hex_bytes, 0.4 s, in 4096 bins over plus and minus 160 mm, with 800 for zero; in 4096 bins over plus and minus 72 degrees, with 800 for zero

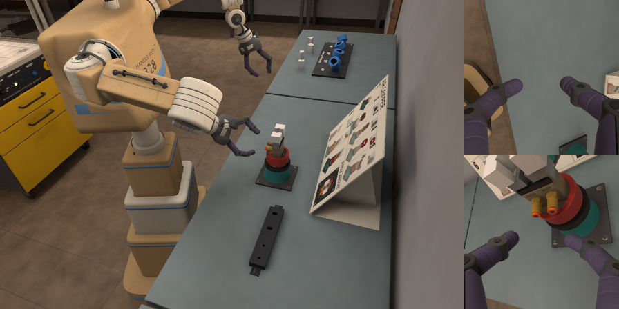R 20 641 824, 78 60 18, -29 61 -74, 49, tips 0 -33 146, 0 33 147. L 77 601 1222, 40 91 -4, 84 -39 -38, 40, tips 0 28 146, 0 -28 147. Base. Camera 780, -5 64 77, 100 7 0

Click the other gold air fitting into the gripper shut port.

83A6DC63E80C8007FE8658008008008008008007F07FF7F5800800800AF08008008008008008007FC801800
